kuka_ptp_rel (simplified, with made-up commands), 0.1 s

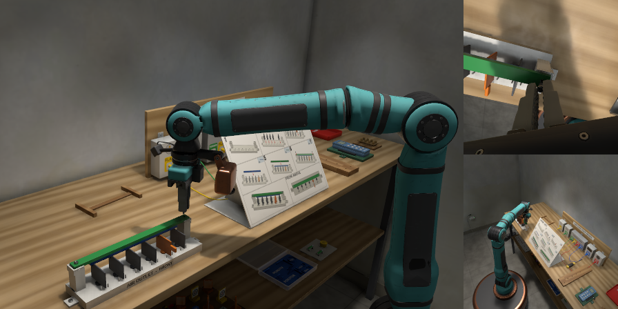R joints -44 1 98 0 81 -169, 495 423 113, 0 0 -100, 55 -84 0, 8. Base. Camera -306 1039 649, 67 -65 -36, -67 -74 6

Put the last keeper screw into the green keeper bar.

GRIP(0.0)
